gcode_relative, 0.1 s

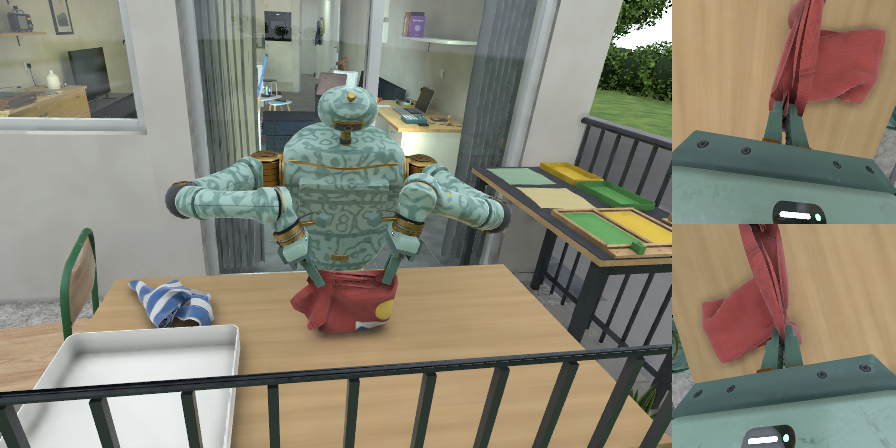R 555 -77 930, 8 50 -87, 100 -2 8, 4. L 555 81 941, 9 -26 -96, -100 -2 -9, 7. Base. Camera 1360 -95 1461, -90 6 -43, 4 100 4

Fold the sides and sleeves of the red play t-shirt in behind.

T1 G91 G1 X11.1 Y-0.2 Z-12.1 A0.0 B0.0 C0.0 S1.7
T2 G91 G1 X12.1 Y0.1 Z-11.8 A0.0 B0.0 C0.0 S7.5
